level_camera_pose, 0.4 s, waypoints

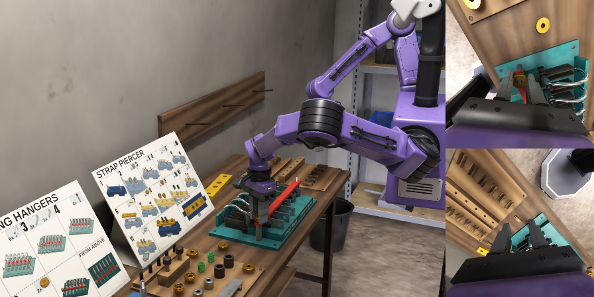R 321 585 1736, -3 100 5, 48 6 -87, 38. L 95 678 1363, -1 100 0, -56 0 83, 29. Base. Camera 759, -1 32 95, 100 2 0
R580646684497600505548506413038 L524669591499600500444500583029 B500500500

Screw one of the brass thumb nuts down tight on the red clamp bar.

R582646687 L524669591499600500447500584046
